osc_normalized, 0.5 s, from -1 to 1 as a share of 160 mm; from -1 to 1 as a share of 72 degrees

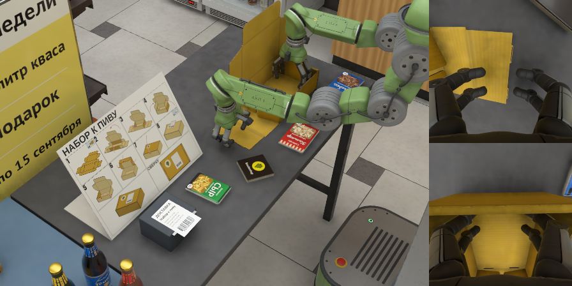R 553 -62 33, -1 0 -100, -100 0 1, 80, tips 19 -48 147, 18 48 147, -18 48 147, -18 -48 146. L 554 293 20, -1 -26 -97, 0 97 -26, 46, tips 19 31 130, 18 -31 131, -18 -31 131, -18 31 131. Base. Camera -211 1406 1298, 43 -57 -70, -80 -61 0

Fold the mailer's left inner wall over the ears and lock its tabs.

[-0.006, -0.003, -0.015, 0.000, 0.000, 0.000, -0.27, 0.000, 0.000, 0.000, 0.000, 0.000, 0.000, 0.000, 0.000, 0.000, 0.000, 0.000, 0.000, 0.003, 0.000, -0.006, -0.004, -0.003, -0.002, 0.28, 0.000, 0.000, 0.000, 0.000, 0.000, 0.000, 0.000, 0.000, 0.000, 0.000, 0.000, 0.000, 0.000, 0.000, 0.000]
